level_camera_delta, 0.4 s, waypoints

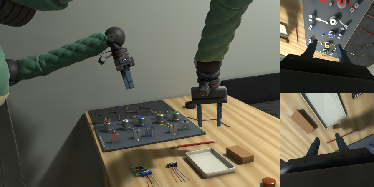R 200 401 1094, -1 100 -1, -100 -1 10, 50. L -69 323 1389, 22 96 -18, -24 24 94, 60. Camera 1308, -2 25 97, 100 8 0

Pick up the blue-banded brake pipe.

R565532637500473500500 L543510477508551485500
